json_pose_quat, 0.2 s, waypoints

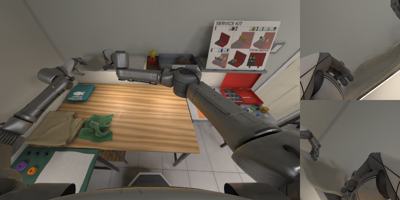R 784 287 387, 46 35 -82, 65 50 57, 0, tips 17 42 135, 25 55 136, 11 61 137, -11 52 132. L 796 489 337, 66 -9 -75, -74 10 -66, 60, tips 12 -13 134, 25 -89 135, 6 -88 135, -11 -89 131. Base. Head 0 48. Camera 136 4 737, 66 0 -75, 0 -100 0
{"right": {"position": [0.784, 0.287, 0.387], "rotation": [0.134, 0.422, 0.855, 0.269], "gripper": 0.000, "thumb": [0.017, 0.042, 0.135], "index": [0.025, 0.055, 0.136], "middle": [0.011, 0.061, 0.137], "ring": [-0.011, 0.052, 0.132]}, "left": {"position": [0.796, 0.489, 0.337], "rotation": [0.232, -0.614, 0.704, -0.269], "gripper": 0.060, "thumb": [0.012, -0.013, 0.134], "index": [0.025, -0.089, 0.135], "middle": [0.006, -0.088, 0.135], "ring": [-0.011, -0.089, 0.131]}, "base": [0.000, 0.000, 0.000], "head": [-0.002, 0.839]}

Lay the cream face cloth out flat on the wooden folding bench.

{"right": {"position": [0.783, 0.287, 0.387], "thumb": [0.024, 0.088, 0.108], "index": [0.018, 0.028, 0.121], "middle": [0.006, 0.043, 0.128], "ring": [-0.011, 0.052, 0.131]}, "left": {"position": [0.802, 0.488, 0.334], "rotation": [0.233, -0.615, 0.704, -0.269], "thumb": [0.012, -0.012, 0.133], "middle": [0.007, -0.088, 0.136], "ring": [-0.011, -0.089, 0.132]}}
